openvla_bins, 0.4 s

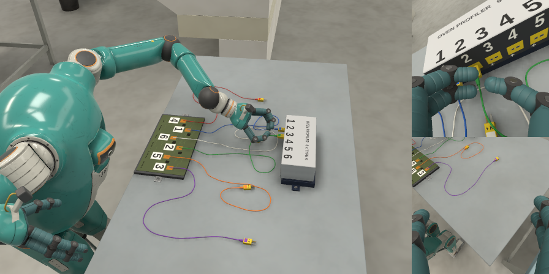R -284 182 839, 67 21 71, 53 54 -65, 126, tips 0 -75 146, 12 74 147, -12 74 147. L 216 -18 1366, 87 46 15, -40 86 -32, 7, tips 0 13 129, 12 -10 129, -12 -11 129. Base. Camera 923, -5 -78 -63

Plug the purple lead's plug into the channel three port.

128 128 128 128 128 128 255 128 128 128 128 128 128 128 128 128 107 162 71 123 123 130 44 128 130 128 128 126 128 128 126 128 128 128 128
